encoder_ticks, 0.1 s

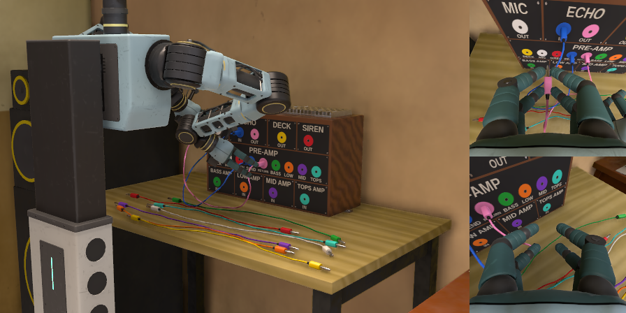R joints 76 16 -114 111 27 -111 -133, 452 -105 154, 70 -45 -55, -55 -83 -3, 25, tips 19 -21 131, 19 21 131, -19 20 131, -19 -20 131. L joints 115 30 -128 135 38 -76 -147, 466 100 250, 76 1 -65, 4 -100 3, 5, tips 19 11 131, 19 -11 131, -19 -12 131, -19 12 131. Torso joints 781. Base. Camera -914 -1268 511, 73 66 -18, 67 -75 0
2915,2233,746,3315,2351,784,530,25,19,-21,131,19,21,131,-19,20,131,-19,-20,131,3359,2385,587,3582,2479,1189,375,5,19,11,131,19,-11,131,-19,-12,131,-19,12,131,781,0,0,2048

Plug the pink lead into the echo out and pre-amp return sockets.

2888,2289,771,3286,2390,753,577,25,19,-21,131,19,20,131,-19,20,132,-19,-21,132,3339,2282,664,3506,2562,1136,398,6,19,11,130,19,-11,131,-19,18,113,-19,-18,114,781,0,0,2048
